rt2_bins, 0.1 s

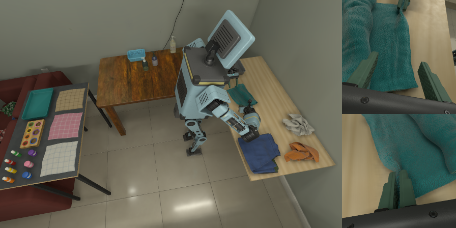R 406 -38 827, 4 80 -60, 100 -5 1, 5. L 394 170 876, 1 -81 -59, -100 -1 0, 65. Base. Camera -337 -923 2207, 5 55 -83, 99 -15 -4

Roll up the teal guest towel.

0 128 128 128 128 128 128 255 126 125 123 128 128 132 105 128 128 128
